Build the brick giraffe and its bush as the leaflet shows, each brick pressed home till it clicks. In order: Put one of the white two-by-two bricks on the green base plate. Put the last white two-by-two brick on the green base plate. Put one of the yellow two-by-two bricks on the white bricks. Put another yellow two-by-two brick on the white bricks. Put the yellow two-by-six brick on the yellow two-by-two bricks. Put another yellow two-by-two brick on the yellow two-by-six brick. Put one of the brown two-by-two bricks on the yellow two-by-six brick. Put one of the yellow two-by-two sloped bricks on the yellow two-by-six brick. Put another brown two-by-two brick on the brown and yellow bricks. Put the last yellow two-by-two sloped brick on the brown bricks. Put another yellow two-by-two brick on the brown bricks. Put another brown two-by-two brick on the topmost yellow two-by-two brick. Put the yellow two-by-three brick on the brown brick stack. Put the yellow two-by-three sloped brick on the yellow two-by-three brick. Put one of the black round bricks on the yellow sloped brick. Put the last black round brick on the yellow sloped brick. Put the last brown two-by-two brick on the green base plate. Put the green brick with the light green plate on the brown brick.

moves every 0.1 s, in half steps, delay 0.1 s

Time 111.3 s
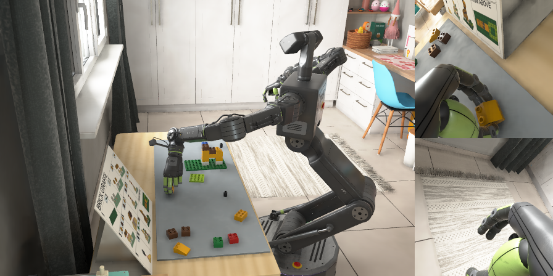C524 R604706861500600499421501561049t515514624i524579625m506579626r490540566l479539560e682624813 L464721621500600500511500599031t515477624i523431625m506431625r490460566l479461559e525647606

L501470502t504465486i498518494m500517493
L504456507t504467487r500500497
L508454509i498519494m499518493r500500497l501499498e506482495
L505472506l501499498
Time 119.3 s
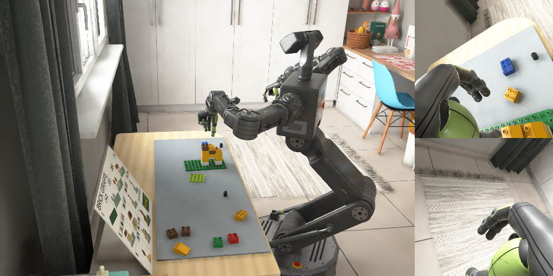C524 R604706861500600499421501561049t515514624i524579625m506579626r490540566l479539560e682624813 L505684694498600501542501409049t516485624i524421625m507421625r490460562l479461558e534639598

L487544557501464498500r500500502
L489560545501462498500r500500502l500500501
L492570535500462500500r500500502
L494574527500464500500r500500502
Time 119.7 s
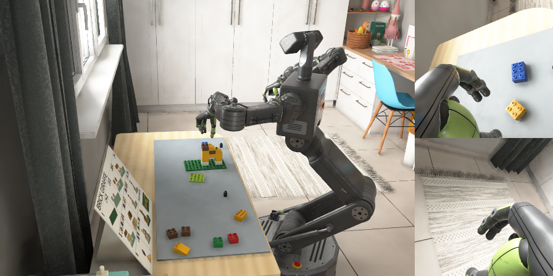C524 R604706861500600499421501561049t515514624i524579625m506579626r490540566l479539560e682624813 L503696705500600500565500424049t516485624i524421625m507421625r490460565l478461559e522638610

L496576522502464501500
L497576518502466501500e469534549
L499566512500476500500e476530539
L499550504500488500500e486522525
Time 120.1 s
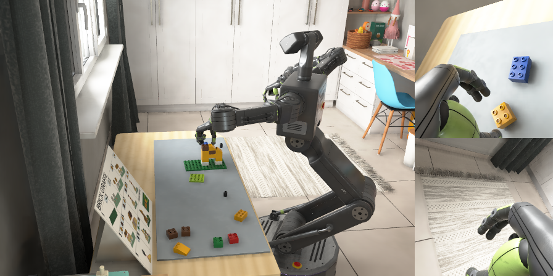C524 R604706861500600499421501561049t515514624i524579625m506579626r490540566l479539560e682624813 L502712709500600500581500441049t516485624i524421625m507421625r490460566l478461560e516645620

L498526499e495512509
L499508498
hold
L501498498
